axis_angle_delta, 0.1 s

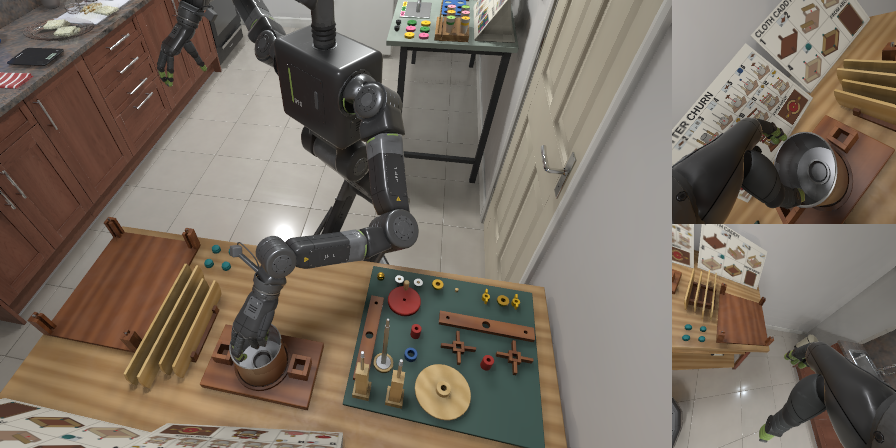R 272 -318 437, 0 0 -100, 100 0 0, 96, tips 15 -12 123, 21 106 124, 4 106 125, -13 107 122, -28 104 102. L 564 383 169, 0 -1 -100, -96 -27 1, 79, tips 15 -1 124, 23 -94 126, 7 -96 125, -10 -40 67, -22 -39 60. Base. Camera 696 861 1042, -42 -52 -74, -74 67 -4

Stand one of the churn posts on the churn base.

right position: 0.0 0.0 0.0; rotation: -0.98 0.19 -0.01 0.1
left position: -2.3 3.6 2.0; rotation: -0.81 -0.31 0.50 4.0; gripper: 6.0; thumb: 0.0 -1.3 0.0; index: 0.0 0.7 -0.1; middle: 0.0 1.3 0.0; ring: 0.0 0.0 0.0; little: 0.0 0.0 0.0
base: 0.0 0.0 0.0
